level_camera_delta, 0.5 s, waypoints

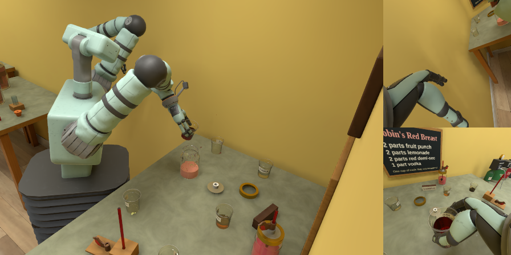R 19 557 933, 56 81 20, 7 19 -98, 44, tips 13 11 104, 18 66 105, 3 68 105. L -377 499 1378, 0 100 0, -98 0 -19, 81, tips 13 10 103, 18 -89 104, 3 -89 105. Camera 759, 2 51 86, 100 -5 0

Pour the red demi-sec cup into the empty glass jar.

R461535495515501529485t501507499i500494500m500497499 L501500499500500500500
